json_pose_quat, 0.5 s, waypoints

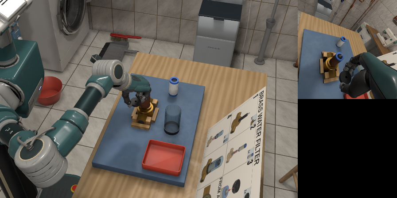R 468 15 180, 1 0 -100, 68 73 1, 29, tips 15 23 124, 23 68 125, 6 68 125, -10 43 56, -22 42 51. Camera 629 -849 1061, -9 70 -70, 99 15 1
{"arm": {"position": [0.468, 0.015, 0.180], "rotation": [0.004, 0.367, 0.930, 0.004], "gripper": 0.029, "thumb": [0.015, 0.023, 0.124], "index": [0.023, 0.068, 0.125], "middle": [0.006, 0.068, 0.125], "ring": [-0.010, 0.043, 0.056], "little": [-0.022, 0.042, 0.051]}}

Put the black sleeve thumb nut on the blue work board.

{"arm": {"position": [0.455, -0.032, 0.069], "rotation": [-0.002, 0.440, 0.898, 0.002], "gripper": 0.015, "thumb": [0.016, 0.038, 0.120], "index": [0.022, 0.061, 0.123], "middle": [0.006, 0.060, 0.122], "ring": [-0.011, 0.043, 0.056]}}
